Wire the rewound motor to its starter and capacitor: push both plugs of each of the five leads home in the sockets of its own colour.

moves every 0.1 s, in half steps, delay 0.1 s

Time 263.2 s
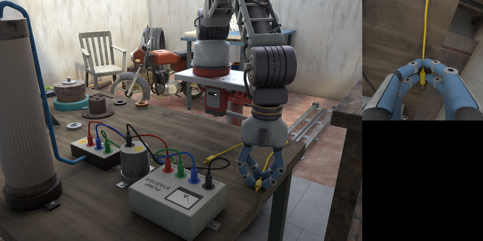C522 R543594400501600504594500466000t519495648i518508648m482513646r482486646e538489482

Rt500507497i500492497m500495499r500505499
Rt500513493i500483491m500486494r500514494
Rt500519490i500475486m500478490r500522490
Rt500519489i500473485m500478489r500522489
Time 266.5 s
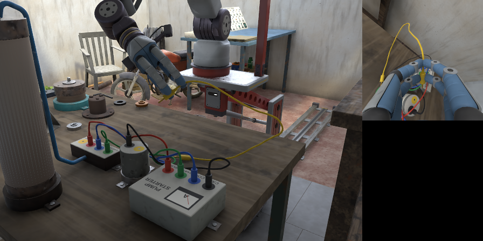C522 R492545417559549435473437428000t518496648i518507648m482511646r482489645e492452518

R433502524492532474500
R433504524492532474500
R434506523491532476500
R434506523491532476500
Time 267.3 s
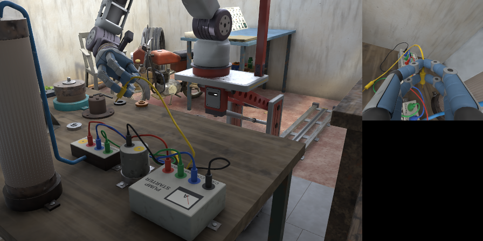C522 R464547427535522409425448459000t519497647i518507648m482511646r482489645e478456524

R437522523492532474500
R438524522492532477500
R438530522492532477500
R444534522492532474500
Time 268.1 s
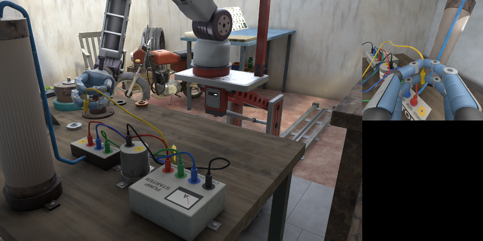C522 R439560436495506400403478504000t519497647i518507648m482511646r482489645e467469520

R480562511492532474500
R490554507492530477500
R497538503491526481500
R499522501493520487500
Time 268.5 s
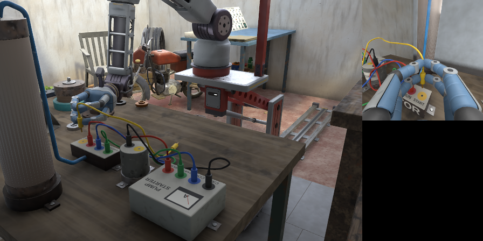C522 R435571438474503403403495525000t519497647i518507648m482511646r482489645e467478513

hold
hold
R501500499
hold
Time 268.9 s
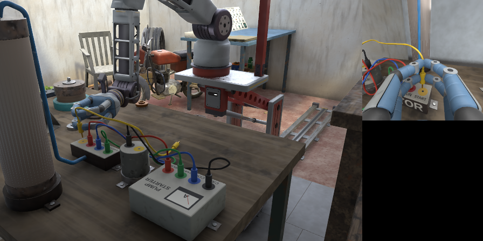C522 R434573438468502405405500532000t519497647i518507648m482511646r482489645e468479511

hold
hold
hold
hold
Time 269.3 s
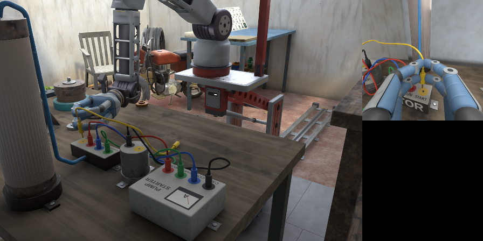C522 R435573438468502405405500532000t519497647i518507648m482511646r482489645e468479511

hold
hold
hold
R500506500500500503500t500521488i500469481m500474486r500525487
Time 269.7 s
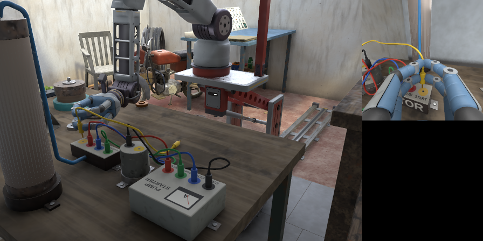C522 R435573438468502405405500532000t519497647i518507648m482511646r482489645e468479511

R499514501500500506500t500530479i500457467m500461473r500538474
R499516501501500504500t500533475i500453461m500457468r500542469
R500514500t500533476i500454462m500459469r500541470
R501512499t500529480i500458468m500463475r500536476
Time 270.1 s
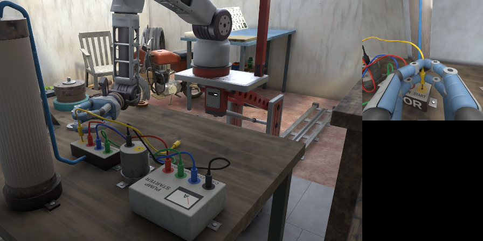C522 R435576438468502405405497532000t519498646i518507647m482509645r482489645e467482510

R501514501t500525484i500462474m500468480r500532481
R503518503t500521488i500467480m500473485r500526486
R501522501t500517491i500473485m500479490r500521490
R501526501t500513493i500479489m500485493r500515493
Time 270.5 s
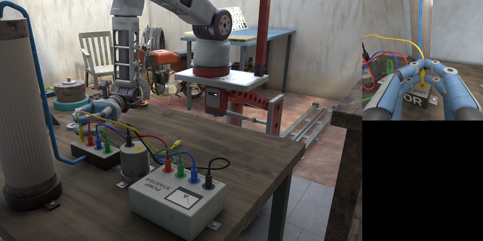C522 R435578439468502405405497532000t519498646i518507648m482510645r482489645e466484510

R501526501t500509496i500485493m500491496r500509497
R501532501t500507497i500488495m500494497r500506498
R501534501
R500526500
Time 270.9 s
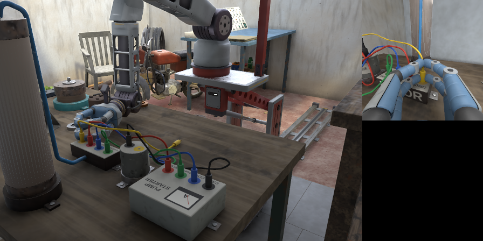C522 R435582439468501405405497532000t519497647i518508648m482511646r482488646e465487509

hold
hold
R500510500
R500502500
R500498500
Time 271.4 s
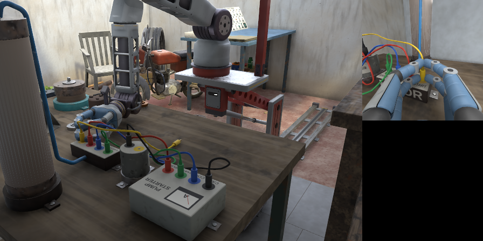C522 R435582439468501405405497532000t519497647i518508648m482511646r482488646e465488509

R500496497
hold
hold
R499498499
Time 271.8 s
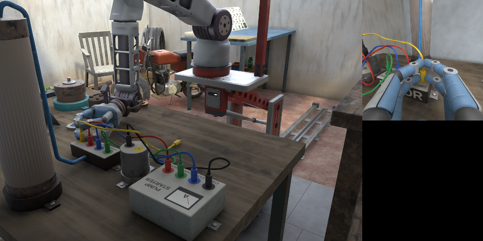C522 R435582439468502405405497532000t519497647i518508648m482511646r482488646e465487509

hold
R499502499
R500508500499500499500i500488495m500493498
Rt500501498i500494496m500497498r500503498
Rt499491499i500504498m500504500r500497500
Rt499484500i500511499m500508501r500492501
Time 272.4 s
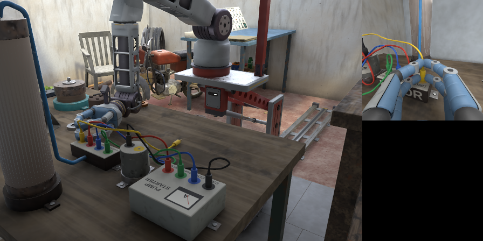C522 R435582439468501405405498532000t519496647i518508647m482512646r482488646e465488509

Rt499484500i500512500m500509501r500492501
Rr500491501
Rt500496500m500503500r500491501
Rr500490502
